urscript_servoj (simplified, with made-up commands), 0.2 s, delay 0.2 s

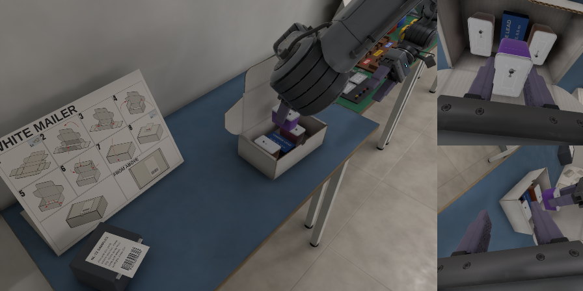R joints -25 41 -104 103 66 3 104, -42 -59 971, 60 54 -59, 55 25 79, 60. L joints 45 26 -105 112 -52 -57 113, 223 29 937, 16 -16 -97, 70 71 0, 43. Torso joints 658. Base. Camera 372 843 1563, 4 -73 -68, -100 -6 0
right: servoj([-0.4437, 0.7078, -1.8081, 1.7985, 1.1444, 0.0526, 1.8146])
right: rq_move(93)
left: servoj([0.7930, 0.4493, -1.8375, 1.9562, -0.9033, -0.9930, 1.9722])
left: rq_move(140)
set_torso([0.658])
set_base([0.000, 0.000, 0.0000])

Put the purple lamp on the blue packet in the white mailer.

right: servoj([-0.4435, 0.7074, -1.8078, 1.7970, 1.1439, 0.0527, 1.8158])
left: servoj([0.7853, 0.3981, -1.9640, 1.7698, -0.6157, -0.9137, 1.7768])
left: rq_move(150)
set_base([0.000, 0.000, -0.0002])
